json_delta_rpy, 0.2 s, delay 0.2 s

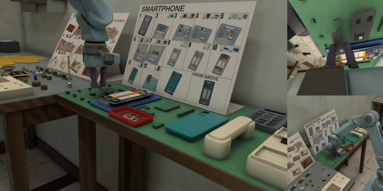R 517 -11 48, 0 0 -100, 100 -2 0, 21. Camera 104 -597 222, 70 66 -28, 69 -72 4

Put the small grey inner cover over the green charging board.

{"arm": {"position": {"x": -8.0, "y": -27.5, "z": -1.2}, "grip": 0.23}}
